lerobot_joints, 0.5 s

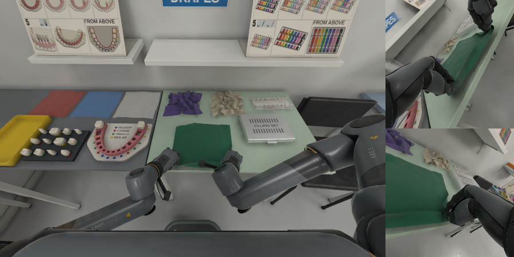R joints 64 56 -118 136 10 -98 152, 391 -148 825, 16 -1 -99, 80 -58 13, 0, tips 17 42 122, 24 55 124, 6 54 123, -14 43 57. L joints -7 52 -55 131 -24 -44 51, 394 83 829, 31 -4 -95, -81 52 -28, 0, tips 14 -39 124, 24 -52 125, 6 -53 126, -14 -43 56. Torso joints 672. Base. Head 0 52. Camera 125 0 1420, 61 0 -79, 0 -100 0
{"right_j1.pos": 64.1, "right_j2.pos": 56.0, "right_j3.pos": -117.6, "right_j4.pos": 135.9, "right_j5.pos": 10.2, "right_j6.pos": -97.8, "right_j7.pos": 152.3, "right_grip.pos": 0, "right_thumb_x.pos": 17.2, "right_thumb_y.pos": 42.4, "right_thumb_z.pos": 121.7, "right_index_x.pos": 24.3, "right_index_y.pos": 55.4, "right_index_z.pos": 123.8, "right_middle_x.pos": 5.6, "right_middle_y.pos": 54.2, "right_middle_z.pos": 122.9, "right_ring_x.pos": -13.6, "right_ring_y.pos": 42.9, "right_ring_z.pos": 56.9, "left_j1.pos": -6.6, "left_j2.pos": 52.3, "left_j3.pos": -55.2, "left_j4.pos": 130.8, "left_j5.pos": -23.7, "left_j6.pos": -44.4, "left_j7.pos": 51.2, "left_grip.pos": 0, "left_thumb_x.pos": 14.4, "left_thumb_y.pos": -38.9, "left_thumb_z.pos": 124.4, "left_index_x.pos": 23.9, "left_index_y.pos": -51.7, "left_index_z.pos": 125.3, "left_middle_x.pos": 5.6, "left_middle_y.pos": -53.2, "left_middle_z.pos": 125.6, "left_ring_x.pos": -13.6, "left_ring_y.pos": -43.3, "left_ring_z.pos": 56.0, "t1.pos": 672.2, "forward.pos": 0.0, "left.pos": 0.0, "turn_left.pos": 0.0, "pan.pos": 0.1, "tilt.pos": 52.1}

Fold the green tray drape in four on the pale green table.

{"right_j1.pos": 64.1, "right_j2.pos": 56.0, "right_j3.pos": -117.6, "right_j4.pos": 135.9, "right_j5.pos": 10.2, "right_j6.pos": -97.8, "right_j7.pos": 152.3, "right_grip.pos": 13, "right_thumb_x.pos": 17.1, "right_thumb_y.pos": 31.7, "right_thumb_z.pos": 124.0, "right_index_x.pos": 24.8, "right_index_y.pos": 60.9, "right_index_z.pos": 124.5, "right_middle_x.pos": 5.6, "right_middle_y.pos": 60.7, "right_middle_z.pos": 124.5, "right_ring_x.pos": -13.5, "right_ring_y.pos": 41.4, "right_ring_z.pos": 65.1, "left_j1.pos": -6.5, "left_j2.pos": 52.3, "left_j3.pos": -55.2, "left_j4.pos": 130.8, "left_j5.pos": -23.6, "left_j6.pos": -44.5, "left_j7.pos": 51.2, "left_grip.pos": 0, "left_thumb_x.pos": 19.2, "left_thumb_y.pos": -59.0, "left_thumb_z.pos": 116.8, "left_index_x.pos": 22.9, "left_index_y.pos": -40.1, "left_index_z.pos": 121.3, "left_middle_x.pos": 5.6, "left_middle_y.pos": -43.4, "left_middle_z.pos": 120.6, "left_ring_x.pos": -13.4, "left_ring_y.pos": -43.4, "left_ring_z.pos": 56.0, "t1.pos": 672.2, "forward.pos": 0.0, "left.pos": 0.0, "turn_left.pos": 0.0, "pan.pos": 0.1, "tilt.pos": 52.1}
